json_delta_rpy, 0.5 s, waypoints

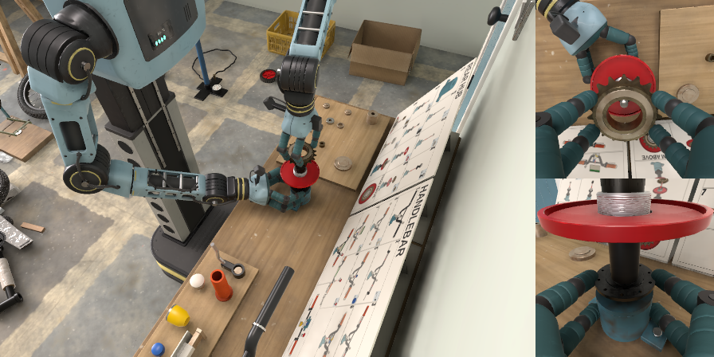R 432 -20 43, 80 56 -21, 57 -82 0, 47, tips 19 -31 130, 19 32 131, -19 31 131, -19 -31 131. L 440 -14 201, 0 0 -100, 8 100 0, 49, tips 19 32 131, 19 -33 131, -19 -33 131, -19 32 131. Base. Camera 706 -572 905, -33 51 -80, 88 48 -7

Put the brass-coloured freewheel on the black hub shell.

{"right": {"position": {"x": 0.2, "y": 0.1, "z": 0.0}, "grip": 0.29, "thumb": {"thumb_x": 0.0, "thumb_y": 20.5, "thumb_z": -5.4}, "index": {"index_x": 0.0, "index_y": -32.0, "index_z": -10.8}, "middle": {"middle_x": 0.0, "middle_y": -30.4, "middle_z": -10.5}, "ring": {"ring_x": 0.0, "ring_y": 31.6, "ring_z": -10.7}}, "left": {"position": {"x": 0.0, "y": 0.0, "z": -42.0}, "rotation": {"roll": 0.0, "pitch": 0.0, "yaw": -0.4}, "grip": 0.30, "thumb": {"thumb_x": -0.3, "thumb_y": -21.5, "thumb_z": -5.8}, "index": {"index_x": 0.0, "index_y": 32.2, "index_z": -10.1}, "middle": {"middle_x": 0.0, "middle_y": 32.1, "middle_z": -10.1}, "ring": {"ring_x": 0.0, "ring_y": -31.6, "ring_z": -10.0}}, "base": {"forward": 0.0, "left": -0.1, "turn_left": 0.0}}
